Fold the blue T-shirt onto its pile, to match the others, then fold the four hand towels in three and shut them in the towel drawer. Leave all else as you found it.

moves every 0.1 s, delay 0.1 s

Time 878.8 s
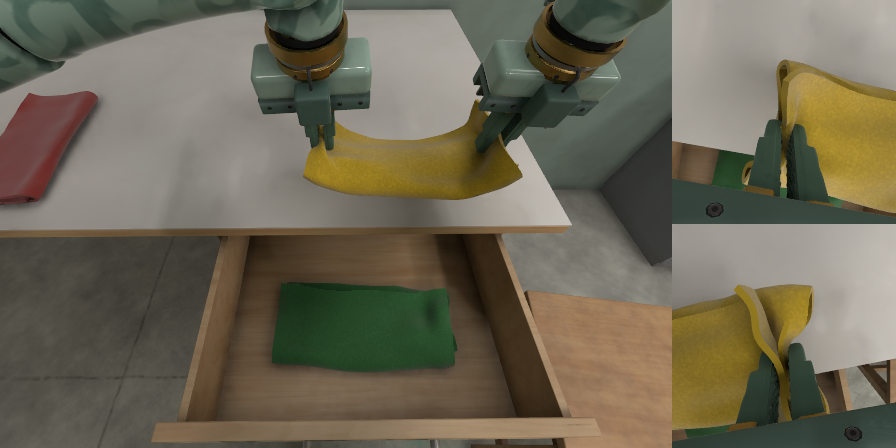C555 R544566326496598521600505499010e608507278 L490567326504598521600496502007e417524301 E500554

R485502454496500498500 L485501454495499502500e483490494
R485506452496500498500 L485505451495499502500e484492494
R485510451496500498500 L486510450496499501500e487493494
R486513451496500498500 L487513451496499501500e490498496
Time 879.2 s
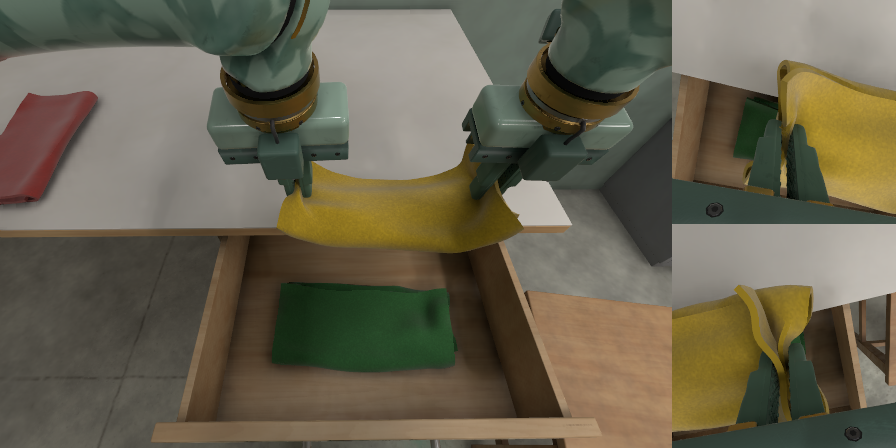C555 R538568309498599516600503499010e608506277 L484568308502599516600497503007e411521299 E500554

R489516457495500498500e492498507 L489517457495500502500
R492520466495500499500 L491520466495500502500
R495525478 L494525479
R499530488498500499500 L497530489497499501500
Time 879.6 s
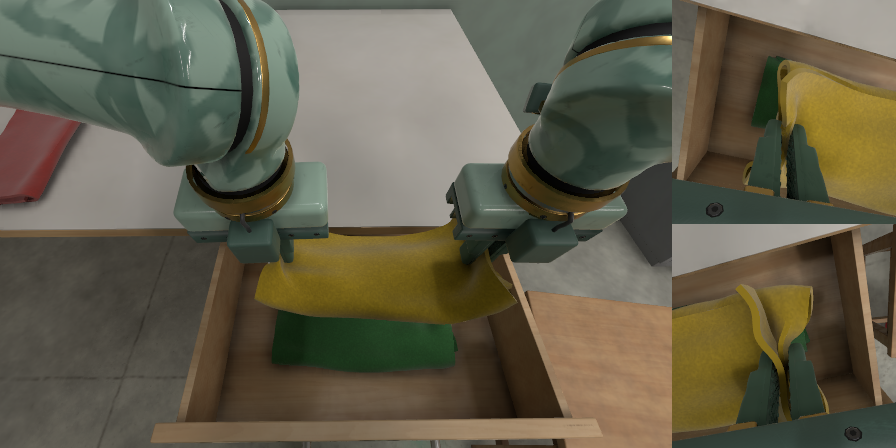C555 R534575293499599511600501499010e605505280 L480576292501599512600499503007e408521298 E500554

R501538495498500499500 L498538495
R501542497498500500500 L498543497e500537502
R501536497 L499537498499500500500
R501526497 L499527498
